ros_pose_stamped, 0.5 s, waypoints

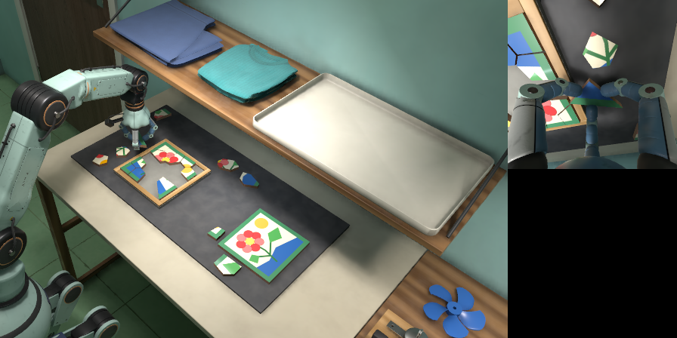R 536 96 44, 0 0 -100, 71 70 0, 30, tips 0 -25 132, 20 10 133, -20 10 132. Base. Camera -240 -985 1178, 58 44 -69, 66 -75 7
pose: {position: {x: 0.5361, y: 0.0963, z: 0.0440}, orientation: {x: -0.385, y: -0.923, z: -0.001, w: 0.002}}
gripper: {position: 0.0303}
thumb: {thumb_x: 0.0000, thumb_y: -0.0247, thumb_z: 0.1323}
index: {index_x: 0.0201, index_y: 0.0104, index_z: 0.1329}
middle: {middle_x: -0.0195, middle_y: 0.0104, middle_z: 0.1322}
base: {forward: 0.0000, left: 0.0000, turn_left: 0.000}

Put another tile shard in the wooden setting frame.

pose: {position: {x: 0.5073, y: 0.0448, z: 0.0442}, orientation: {x: -0.724, y: -0.690, z: -0.001, w: 0.003}}
gripper: {position: 0.0157}
thumb: {thumb_x: 0.0000, thumb_y: -0.0176, thumb_z: 0.1290}
index: {index_x: 0.0091, index_y: 0.0049, index_z: 0.1260}
middle: {middle_x: -0.0102, middle_y: 0.0047, middle_z: 0.1262}
